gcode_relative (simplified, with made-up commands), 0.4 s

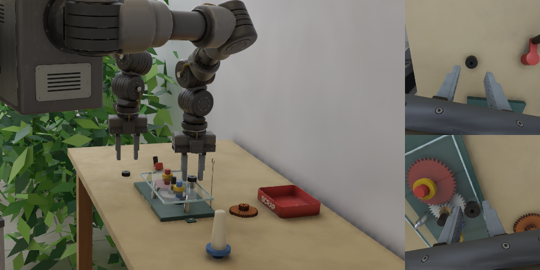R 484 -3 68, 0 0 -100, 93 -37 0, 33. L 419 250 64, 0 -1 -100, 94 -35 0, 40. Base. Camera -437 -1348 627, 56 79 -26, 82 -56 5

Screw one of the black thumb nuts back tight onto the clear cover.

T1 G91 G1 X-0.3 Y0.7 Z0.7 A0.0 B-0.1 C51.0 S33.1
